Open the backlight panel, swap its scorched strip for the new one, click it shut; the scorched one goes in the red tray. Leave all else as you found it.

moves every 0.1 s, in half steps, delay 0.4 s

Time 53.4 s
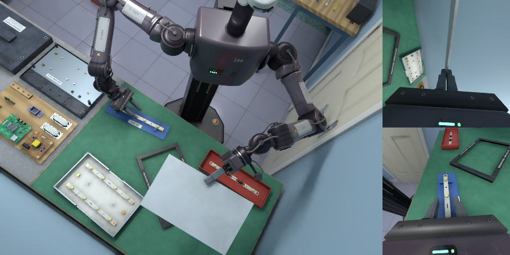C564 R488820411572561467459500409036e455726493 L549738314423535447481408466003e663748382

hold
hold
hold
R503498501
hold
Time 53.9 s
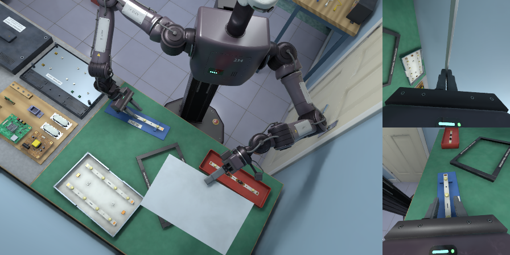C564 R489820411572561468459500409036e455726493 L549738314423535447481408467003e663748382

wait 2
R504510502
R505524501
R504530500
R503528501
R501522502e488500477
R502512503e492496479
R502506503e495498487
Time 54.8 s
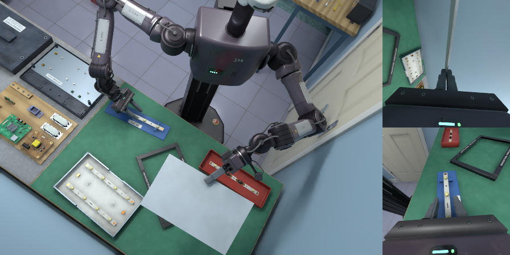C564 R489823411572561467459500409036e454727491 L549738314423535447481408467003e663748382

hold
hold
R503498501500500500476
hold
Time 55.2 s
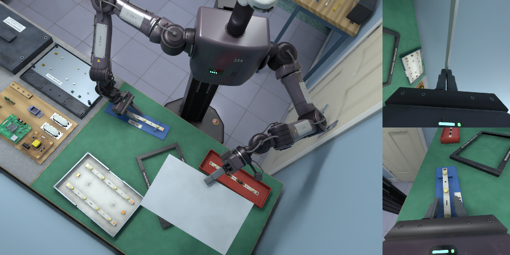C564 R489828411572561468459500409036e451727486 L549738314423535447481408467003e663748382

hold
hold
hold
hold
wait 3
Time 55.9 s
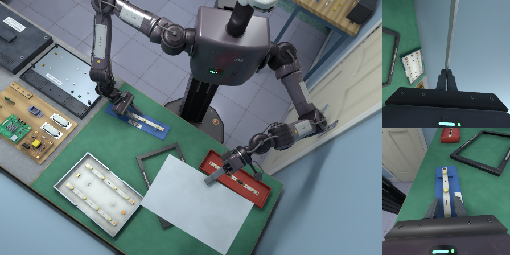C564 R489829411572561468459500409036e451727486 L549738314423535447481408466003e663748382

hold
R502498503500500500495
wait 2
R501498502
hold
R501494502
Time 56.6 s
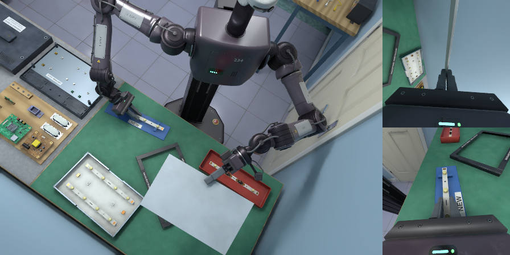C564 R489829411572561468459500409015e451727486 L549738314423535447481408467003e663748382

R501482502
R502464503
R504446502
R504436502
R502440503e519490528
R501454502
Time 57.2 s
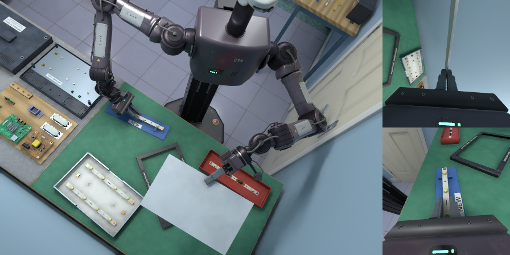C564 R489826411572561468459500409015e452727487 L549738314423535447481408466003e663748382

R503474501
hold
R501498502
hold
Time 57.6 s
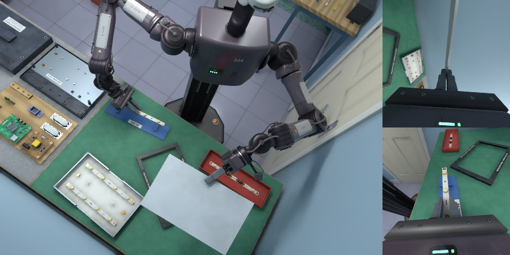C564 R489813411572561468459500409015e457722495 L549738314423535447482408467003e663748382

hold
B497493498
B491482494
B485469489
